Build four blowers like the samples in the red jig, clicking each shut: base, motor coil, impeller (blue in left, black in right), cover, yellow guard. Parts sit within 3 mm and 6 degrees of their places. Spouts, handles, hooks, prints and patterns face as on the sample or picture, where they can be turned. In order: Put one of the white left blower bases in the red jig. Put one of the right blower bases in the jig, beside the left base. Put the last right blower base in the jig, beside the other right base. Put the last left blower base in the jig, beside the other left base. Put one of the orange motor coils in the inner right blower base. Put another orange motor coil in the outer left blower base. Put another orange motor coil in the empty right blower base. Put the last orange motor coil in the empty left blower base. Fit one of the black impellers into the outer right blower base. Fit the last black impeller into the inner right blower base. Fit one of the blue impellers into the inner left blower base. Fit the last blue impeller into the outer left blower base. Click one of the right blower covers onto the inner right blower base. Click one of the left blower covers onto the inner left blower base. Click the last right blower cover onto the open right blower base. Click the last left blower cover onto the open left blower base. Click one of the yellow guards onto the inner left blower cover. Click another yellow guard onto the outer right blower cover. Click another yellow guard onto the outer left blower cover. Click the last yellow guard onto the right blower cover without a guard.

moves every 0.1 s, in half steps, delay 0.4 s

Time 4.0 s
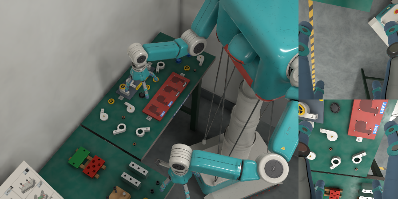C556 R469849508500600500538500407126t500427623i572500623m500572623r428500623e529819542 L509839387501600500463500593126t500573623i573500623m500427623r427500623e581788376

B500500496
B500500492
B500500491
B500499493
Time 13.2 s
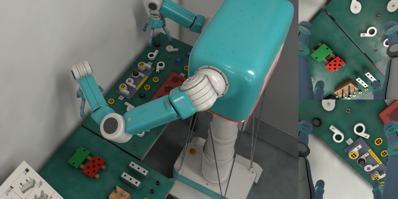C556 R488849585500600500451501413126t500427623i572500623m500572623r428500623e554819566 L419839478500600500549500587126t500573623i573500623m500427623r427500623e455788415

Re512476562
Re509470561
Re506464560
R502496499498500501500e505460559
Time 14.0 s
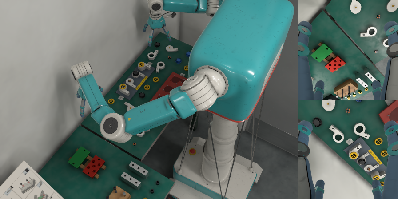C556 R488849585501600501451501413126t500427623i572500623m500572623r428500623e558810590 L419839478500600500549500587126t500573623i573500623m500427623r427500623e455788415

R504494502500494500500t500512500i488500500m500488500r512500500e499466527 L512496497500490500500t500488500i488500500m500512500r512500500
R507492507498490501500t500511500i489500500m500489500r511500500e505482518 L520496494500478500500t500489500i489500500m500511500r511500500
R513488513498482501500t500509499i490500499m500490499r510500499e511488517 L526496495500462500500t500491500i489500500m500511500r511500500
R518484520500476500500t500506500i490500500m500490500r510500500 L527494501500448500500t500494500i489500500m500511500r511500500
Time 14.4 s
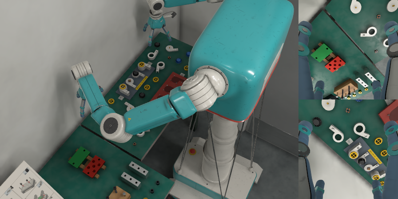C556 R488849585501600500451501413126t500428623i572500623m500572623r428500623e558800601 L419839478500600500549500587126t500572623i572500623m500428623r428500623e455788415

R521482525500470500500t500505500i489500500m500489500r511500500 L525496510500434500500t500495500i489500500m500511500r511500500
R522480526500466500500t500505500i488500500m500488500r512500500 L520496513500424500500t500495500i489500500m500511500r511500500
R524480530500464500500t500506500i489500500m500489500r511500500 L515494516500420500500t500494500i489500500m500511500r511500500
R524480530501464502500t500508500i489500500m500489500r511500500 L510494519500418500500t500493500i489500500m500511500r511500500
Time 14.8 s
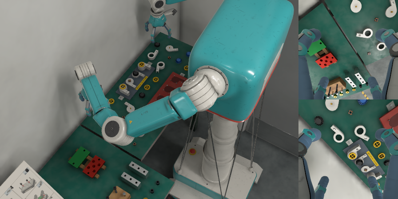C556 R490847587500600500461500408102t500442623i558500623m500558623r442500623e559794606 L423839477500600500528500596102t500558624i558500624m500442624r442500624e457789413

R524480530500464500500t500508500i488500500m500488500r512500500 L505494523500418500500t500492500i488500500m500512500r512500500e502510525
R523478528500464500500t500509500i490500500m500490500r510500500 L499494527500420500500t500491500i490500500m500510500r510500500e499506532
R523478528500464500500t500508500i495500500m500495500r505500500 L490494533500420500500t500492500i495500500m500505500r505500500e499506539
R522480526500466500500t500512500i496500500m500496500r504500500 L487496535500424500500t500489500i496500500m500504500r504500500e494494538
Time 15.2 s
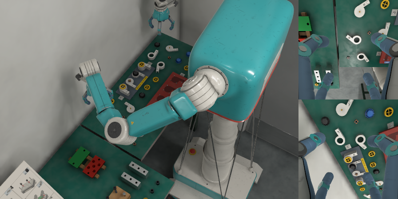C556 R495844594500600500486500401082t500449623i544500623m500544623r456500623e564790611 L427838480500600500472500596082t500551624i544500624m500456624r456500624e458793415

R520482523500472500500t500507499i488500497m500488497r512500497 L484494534500434500500t500493499i488500497m500512497r512500497e490486535
R517486518500478500500t500502500i498500500m500498500r502500500 L484494530500448500500t500498499i498500499m500502499r502500499
R510490512502484499500t500503500 L489496519501464502500t500497500i501500500m500499500r499500500
R507492507500492500500m500504501 L492496510501480502500t500497500
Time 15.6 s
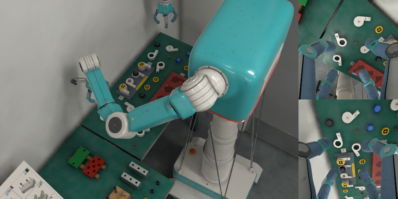C556 R500840600500600500513500401062t500460623i535500624m500535624r465500624e569786616 L425838487501600500422501562062t500541624i534500624m500466624r466500624e459795422

hold
R502498499500500500500i501500500r499500500
L502496499500500500500i501500500m500499500r499500500
R502498499 L502498499
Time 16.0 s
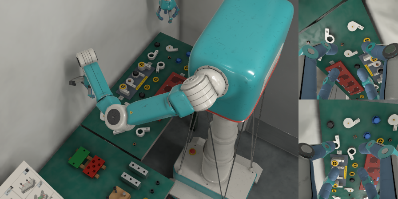C556 R502837604500600500528500404051t500466623i531500623m500531623r469500623e573783619 L422837493500600500405500532052t500535623i531500623m500469623r469500623e457793429

hold
hold
R504494499 L503496498
L503494498
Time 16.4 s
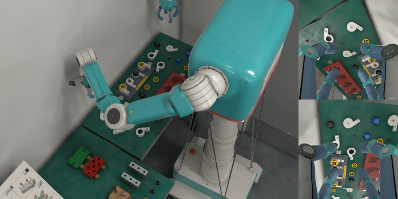C556 R502837604500600500529500404051t500468623i532500623m500532623r468500623e573783619 L422837493500600500405500530052t500533623i532500623m500468623r468500623e457793430

R503496498
hold
hold
hold
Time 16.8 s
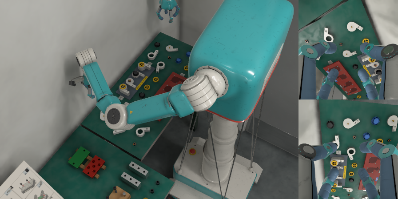C556 R503837604500600500529500404051t500468623i532500623m500532623r468500623e573783619 L422837493500600500405500530052t500533623i532500623m500468623r468500623e457793430

R502502499 L502502499
R502510499e500512500 L502510499e495502496
R502522499e500524500 L503522501e490510492
R502532499e500536500 L502532499e490520492
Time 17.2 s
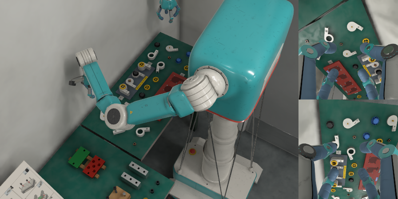C556 R503837604500600500529500404051t500468623i532500623m500532623r468500623e573783619 L422837493500600500405500530052t500533623i532500623m500468623r468500623e457793430

R500540500e500542500 L502540499e494528494
R502548499e501546497 L502548499e495532496
R502544499e500542500 L503544501e495532496
R502540499e500542500 L502540499e495534496
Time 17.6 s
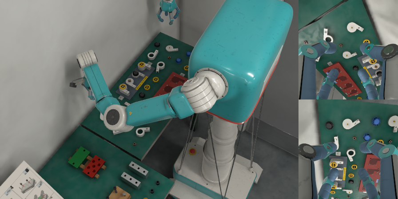C556 R503842604500600500528500404051t500468623i532500623m500532623r468500623e573787619 L422842493500600500405500530052t500533623i532500623m500468623r468500623e456795429

R502538499e500542500 L500538500e496534498
R502540499e500542500 L502538499e496534498
R502538499e500542500 L502538499e498536497
R502534499e500540500 L502536499e496536498
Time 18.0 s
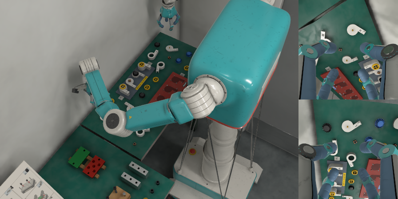C556 R503852604500600500529500404051t500468623i532500623m500532623r468500623e573795619 L422852493500600500405500530052t500533623i532500623m500468623r468500623e455800428

R502536499e500540500 L502536499e496534498
R500538500e500540500 L502538499e496534498
R502540499e500542500 L502538499e496536498
R502538499e500542500 L502536499e496536498
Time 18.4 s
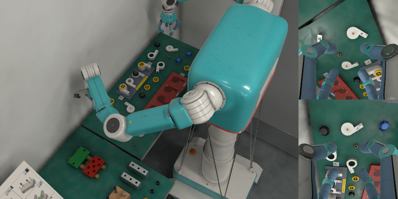C556 R503861604500600500529500404051t500468623i532500623m500532623r468500623e573804619 L422861493500600500405500530052t500533623i532500623m500468623r468500623e454808428

R502536499e501540502 L502536499e496536498
R502536499e501540502 L502538499e496536498
R502540499e500542500 L502540499e496536498
R502540499e500542500 L500538500e496534498
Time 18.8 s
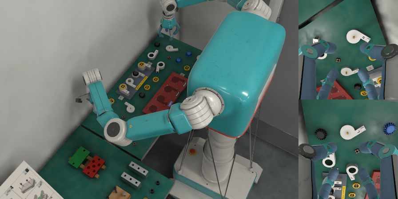C556 R503870604500600500529500404051t500468623i532500623m500532623r468500623e573813619 L422870493500600500405500530052t500533623i532500623m500468623r468500623e453816427

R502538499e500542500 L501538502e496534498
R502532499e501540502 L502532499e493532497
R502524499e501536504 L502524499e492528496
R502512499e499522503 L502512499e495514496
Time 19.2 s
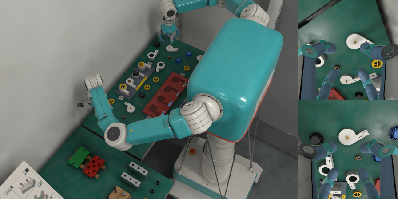C556 R503880604500600500529500404051t500468623i532500623m500532623r468500623e573825619 L422880493500600500405500530052t500533623i532500623m500468623r468500623e452826427

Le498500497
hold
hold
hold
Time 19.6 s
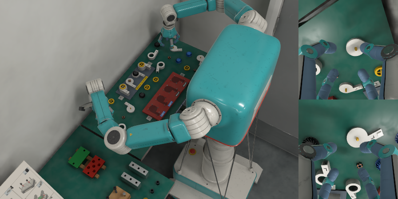C556 R503886603500600500529500404051t500468623i532500623m500532623r468500623e573831620 L422886493501600500405500530052t500533623i532500623m500468623r468500623e451831426

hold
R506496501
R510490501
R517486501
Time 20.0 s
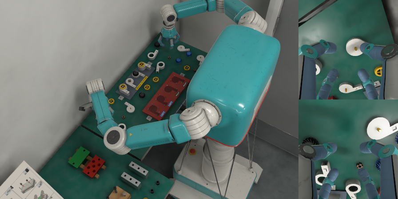C556 R503886604500600500529500404051t500468623i532500623m500532623r468500623e573832620 L422886493500600500405500530052t500533623i532500623m500468623r468500623e451831426

R524484501500502500500
R522488500
R513492501
hold
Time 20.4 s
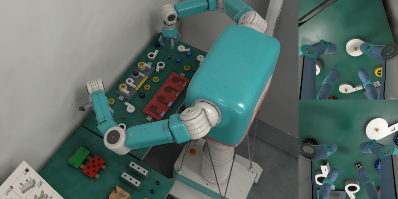C556 R504885604500600500529500404051t500468623i532500623m500532623r468500623e574831620 L422886493501600500405500530052t500533623i532500623m500468623r468500623e451831426

hold
R503498498
hold
hold
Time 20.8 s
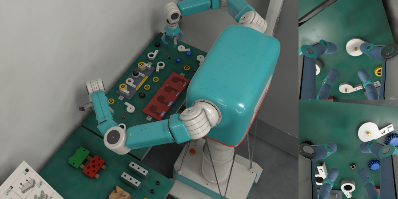C556 R508883604500600500528500404051t500468623i532500623m500532623r468500623e578830621 L422886493501600500405500530052t500533623i532500623m500468623r468500623e451831426

Re497472509
Re494448516
R500496500e489436517
Re487434513
Re487438509
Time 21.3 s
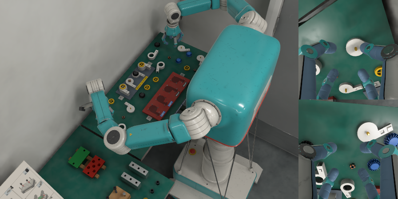C556 R508883604500600500528500404051t500468623i532500623m500532623r468500623e578830622 L422886493501600500405500530052t500533623i532500623m500468623r468500623e451831426

Re484444505
Re482444502
Re480446499
Re482446498
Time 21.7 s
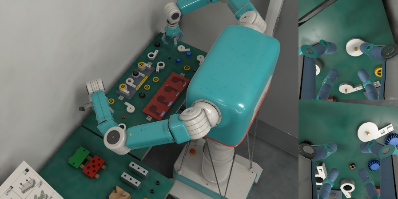C556 R508883604500600500528500404051t500468623i532500623m500532623r468500623e575817625 L422886493501600500405500530052t500533623i532500623m500468623r468500623e451831426

Re478446495
Re476448489
Re472446487
R503500501502498499500e474450486
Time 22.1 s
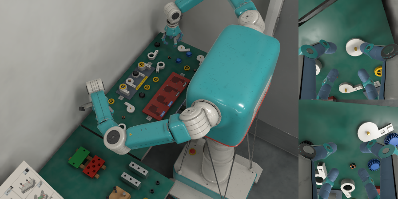C556 R508883604500600500527500404051t500468623i532500623m500532623r468500623e572805625 L422886493500600500405500530052t500533623i532500623m500468623r468500623e451830426

R503498501e472452483
Re470450479
Re467452476 L502498499
Re465454473
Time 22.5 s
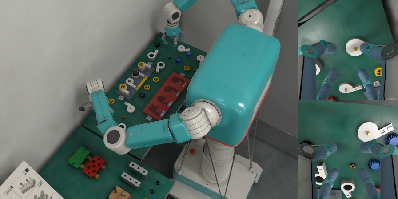C556 R508883604500600500527500404051t500468623i532500623m500532623r468500623e566793623 L422886493500600500405500530052t500533623i532500623m500468623r468500623e451831426

Re462456468
Re464460466
Re462466465
R503496501e464466464
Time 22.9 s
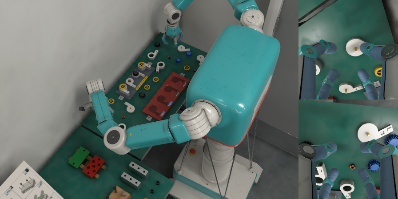C556 R508884604500600500528500404051t500468623i532500623m500532623r468500623e559782619 L422886493500600500405500530052t500533623i532500623m500468623r468500623e451831426

Re475478473
hold
hold
hold
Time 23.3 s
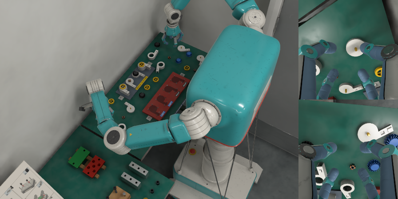C556 R508884604500600500528500404051t500468623i532500623m500532623r468500623e551773612 L422886493501600500405500530052t500533623i532500623m500468623r468500623e451831426

hold
R512500500
R524502501500502500500e515502512
R541508504500504500500e526508521
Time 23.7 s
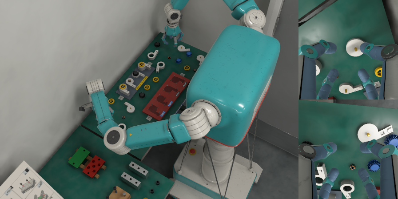C556 R508883604500600500528500404051t500468623i532500623m500532623r468500623e548770608 L422886493501600500405500530052t500533623i532500623m500468623r468500623e451831426

R551516505500504500500e536514529
R545516504e531514525
R530510502e520510516
R514504500500502500500
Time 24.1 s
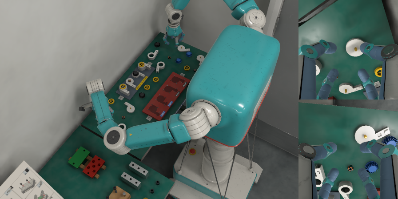C556 R510884604501600500527500404051t500468623i532500623m500532623r468500623e550770609 L422886493501600500405500530052t500533623i532500623m500468623r468500623e451831426

hold
hold
hold
hold
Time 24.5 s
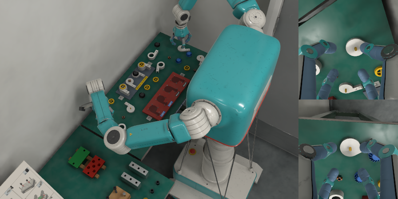C556 R519887605500600500525500403051t500468623i532500623m500532623r468500623e556773614 L422886493500600500405500530052t500533623i532500623m500468623r468500623e451831426

hold
hold
R500496500
hold
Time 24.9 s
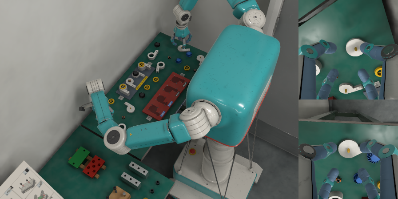C556 R519888605501600500524500403051t500468623i532500623m500532623r468500623e556773614 L422886493501600500405500530052t500533623i532500623m500468623r468500623e451831426

hold
hold
R501508497
R502518496e496520505
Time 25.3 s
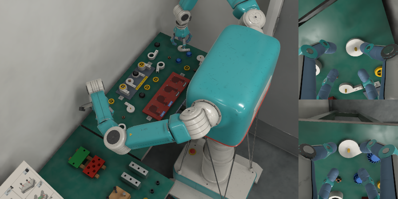C556 R519888605501600500525500403051t500468623i532500623m500532623r468500623e556773614 L422886493501600500405500530052t500533623i532500623m500468623r468500623e451831426

R502528496e500532512
R503532498500502500500e502538513
R502528499e503534512
R502522499e504526509
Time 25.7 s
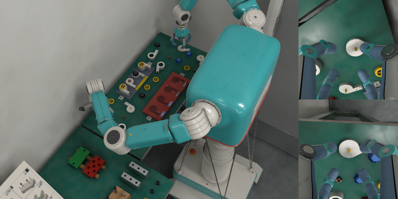C556 R519889605501600500524500403051t500468623i532500623m500532623r468500623e556775615 L422886493500600500405500530052t500533623i532500623m500468623r468500623e451831426

R502516499e502520506
R502510499e504518507
Re505506504
Rr499500500
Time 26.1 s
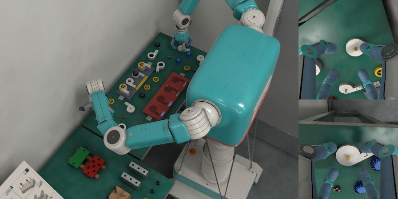C556 R519896605501600500524500403051t500468623i532500623m500532623r468500623e556782617 L422886493501600500405500530052t500533623i532500623m500468623r468500623e451831426

hold
hold
R503502501t500505500i495500500m500495500r504500500
Re506510506
